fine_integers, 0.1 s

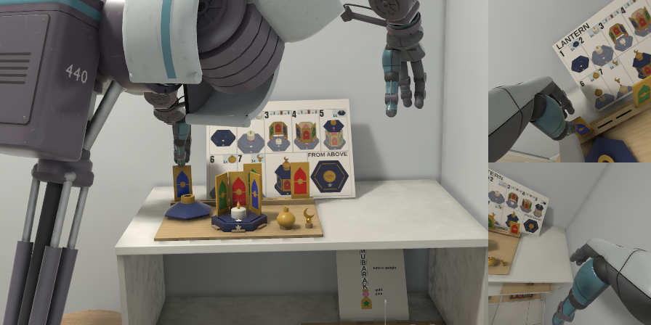R 663 -259 328, 0 0 -100, 100 0 0, 119, tips 21 -14 152, 30 130 154, 6 130 154. L 779 376 145, 7 4 -100, -88 -46 -8, 17, tips 21 -39 153, 30 -77 154, 6 -77 155. Base. Camera -665 -645 513, 85 49 -21, 49 -87 -4
66345,-25851,32766,22213,22211,8,11900,2132,-1359,15191,2994,12965,15358,576,13032,15449,77912,37610,14516,-26278,15878,-672,1704,2137,-3925,15324,2991,-7672,15439,576,-7666,15478,0,0,0

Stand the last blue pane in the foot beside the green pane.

66367,-25838,32767,22212,22211,8,11900,2124,-1353,15192,2996,12954,15362,572,13023,15453,77914,37610,13016,-26311,15807,-689,1490,2137,-4125,15324,2991,-7572,15439,576,-7466,15478,-3,-6,2
